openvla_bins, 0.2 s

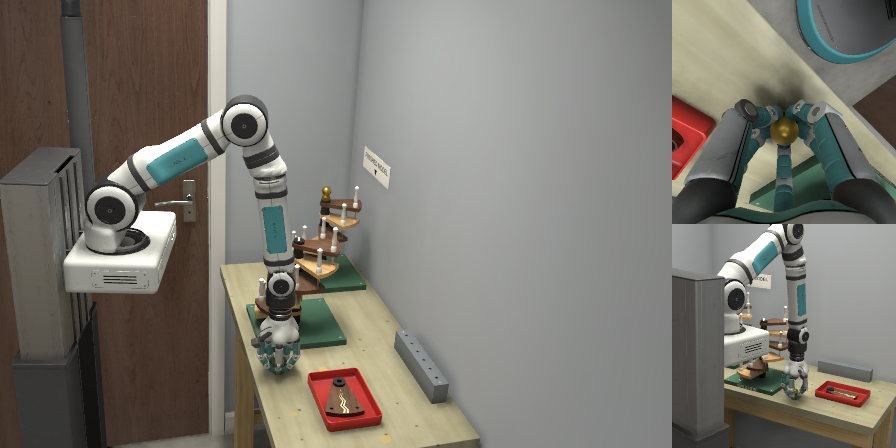R -151 368 1743, -7 92 38, -8 -39 92, 18, tips 0 -16 146, 16 -5 146, 11 14 146, -10 14 146, -16 -5 146. Base. Camera 1017, 7 -92 -38

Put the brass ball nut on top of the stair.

128 128 128 128 128 128 3 128 133 124 121 130 122 124 123 122 132 123 122 134 130 122 128 128 128
